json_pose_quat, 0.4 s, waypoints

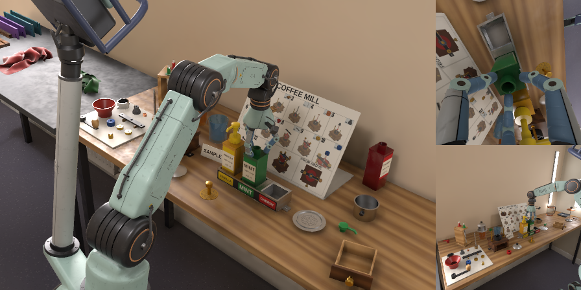R 519 194 163, -1 0 -100, -77 64 1, 45, tips 0 -31 146, 26 15 147, -26 15 147. Base. Camera -396 -837 1036, 50 68 -53, 81 -58 3
{"arm": {"position": [0.519, 0.194, 0.163], "rotation": [0.007, 0.424, -0.906, -0.001], "gripper": 0.045, "thumb": [0.000, -0.031, 0.146], "index": [0.026, 0.015, 0.147], "middle": [-0.026, 0.015, 0.147]}, "base": [0.000, 0.000, 0.000]}

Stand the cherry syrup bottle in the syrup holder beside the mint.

{"arm": {"position": [0.521, 0.189, 0.205], "rotation": [-0.043, 0.421, -0.906, 0.003], "gripper": 0.044, "thumb": [0.000, -0.030, 0.146], "index": [0.026, 0.015, 0.146], "middle": [-0.026, 0.015, 0.146]}}
